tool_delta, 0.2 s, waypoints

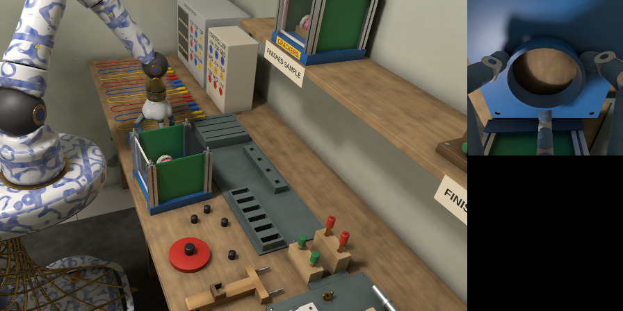R -190 706 1037, 0 100 -1, 99 0 -11, 83, tips 0 -50 147, 43 25 147, -42 24 146. Base. Camera 737, 4 59 81, 100 -7 0

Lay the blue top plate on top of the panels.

R500500500500500500483t500524495i470482491m530482491 B500500500
